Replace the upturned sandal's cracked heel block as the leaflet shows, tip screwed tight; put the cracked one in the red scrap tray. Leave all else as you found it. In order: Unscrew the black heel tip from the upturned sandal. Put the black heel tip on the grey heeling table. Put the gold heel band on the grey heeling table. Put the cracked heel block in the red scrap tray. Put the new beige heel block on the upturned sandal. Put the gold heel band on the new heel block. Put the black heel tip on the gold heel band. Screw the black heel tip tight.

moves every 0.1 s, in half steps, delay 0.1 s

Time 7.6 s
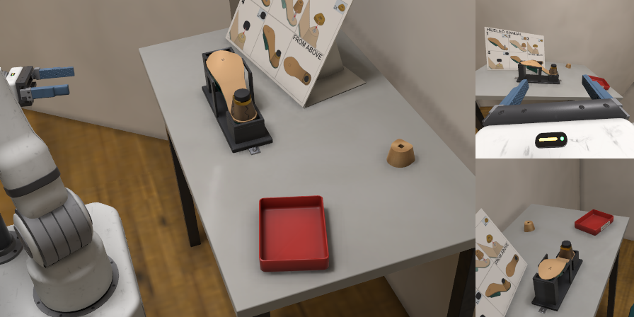C540 R397684538599507514515476404110e375610481

hold
R514502501509502505500
R534506503525502515500
R558510507547506526500
R576512511563512536500
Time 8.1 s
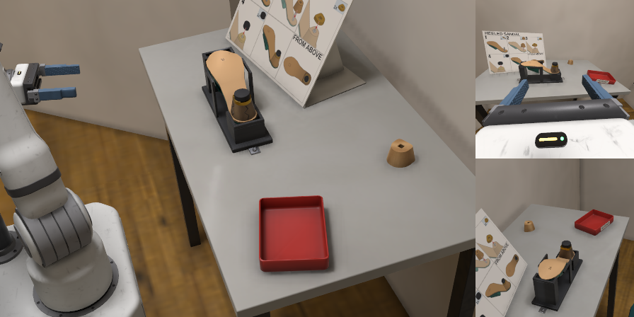C540 R402685538598512514515490402110e377609479

R583514513574518543500
R583514510578524545500
R580512510578530545500
R576512511576536546500
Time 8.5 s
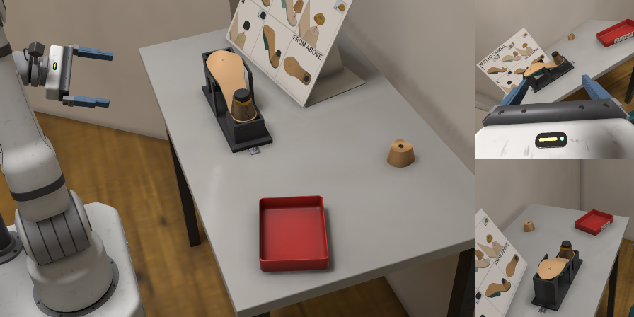C540 R420688541593535512494546411110e389604472

R572512509575540547500
R570510510571544546500
R567508510568550545500
R567508510565556545500
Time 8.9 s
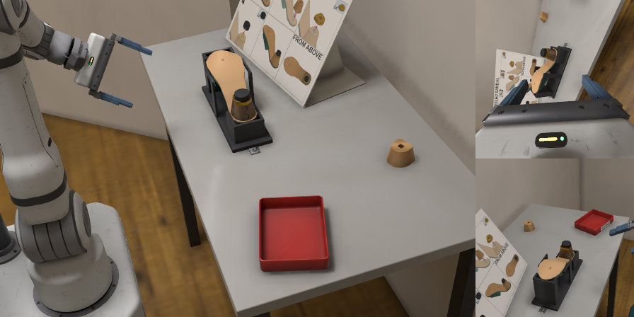C540 R435690543580559510451575455110e399601463

R566508508561560543500
R564510509555564543500
R564510509551568541500
R564508509547572542500
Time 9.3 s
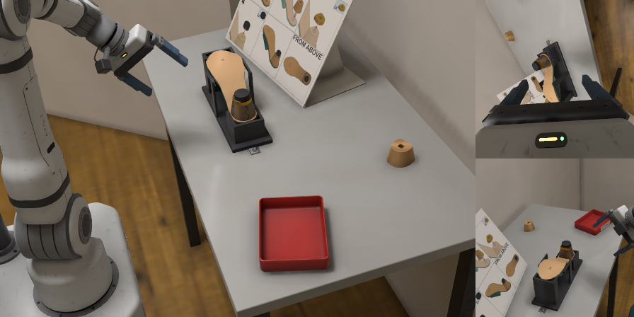C540 R449692544562578508422560517110e403600460

R566508508543574540500
R567508510537578539500
R567510510532580539500
R570510510526582538500
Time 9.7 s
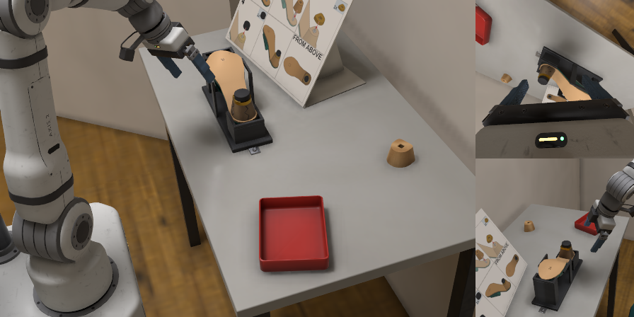C540 R464694546539592505437523574110e409601464

R574510509520584538500
R577512509515586537500
R574518509509582534500
R570524510506574529500
